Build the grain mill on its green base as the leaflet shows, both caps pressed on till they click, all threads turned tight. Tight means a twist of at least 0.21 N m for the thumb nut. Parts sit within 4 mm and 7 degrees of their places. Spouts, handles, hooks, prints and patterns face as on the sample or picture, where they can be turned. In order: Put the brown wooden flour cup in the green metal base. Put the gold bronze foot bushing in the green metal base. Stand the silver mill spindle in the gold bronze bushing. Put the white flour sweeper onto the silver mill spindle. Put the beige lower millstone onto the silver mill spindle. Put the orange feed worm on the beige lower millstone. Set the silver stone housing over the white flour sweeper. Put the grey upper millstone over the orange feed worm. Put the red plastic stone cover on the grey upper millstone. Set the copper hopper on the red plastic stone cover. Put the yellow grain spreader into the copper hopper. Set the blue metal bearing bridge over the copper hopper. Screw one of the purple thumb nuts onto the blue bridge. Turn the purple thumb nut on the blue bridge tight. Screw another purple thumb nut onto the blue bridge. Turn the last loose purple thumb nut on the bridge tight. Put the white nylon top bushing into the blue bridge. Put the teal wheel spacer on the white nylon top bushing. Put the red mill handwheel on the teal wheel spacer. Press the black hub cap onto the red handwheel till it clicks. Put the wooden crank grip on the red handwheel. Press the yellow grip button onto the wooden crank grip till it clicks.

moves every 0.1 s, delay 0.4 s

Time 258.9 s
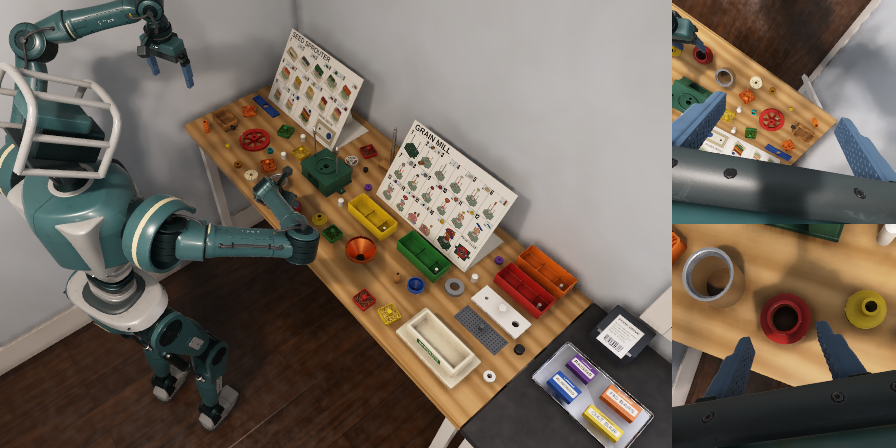C552 R461823522519585549593500463063e480754430 L388719545500600500412500548110e317678527

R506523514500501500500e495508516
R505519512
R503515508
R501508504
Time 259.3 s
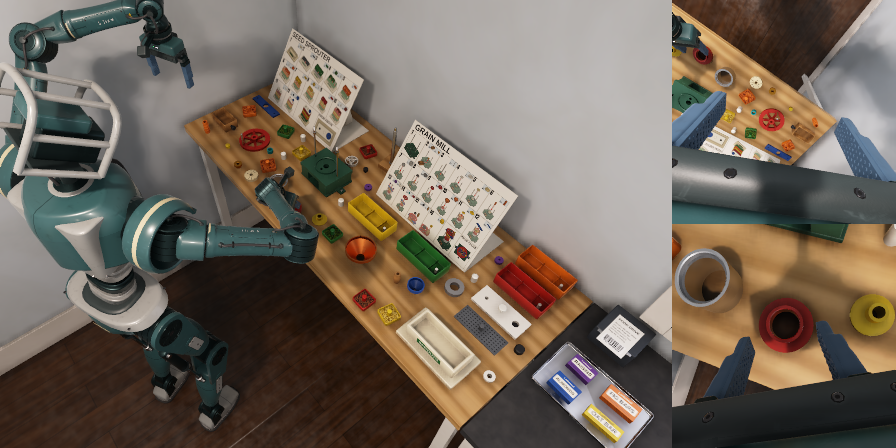C552 R462828525519585549593500463063e479756432 L388719544500600500412500548110e317678527

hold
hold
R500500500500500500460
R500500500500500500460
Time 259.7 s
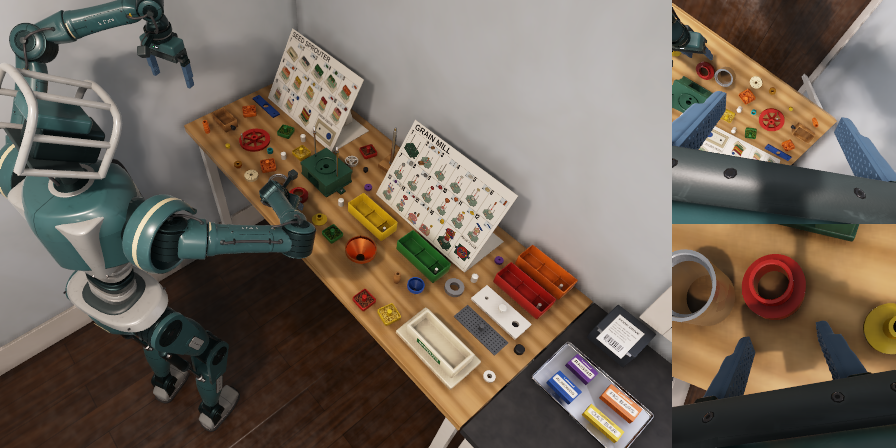C552 R464836530519585549593500462063e477759438 L388719545500600500412500548110e317678527

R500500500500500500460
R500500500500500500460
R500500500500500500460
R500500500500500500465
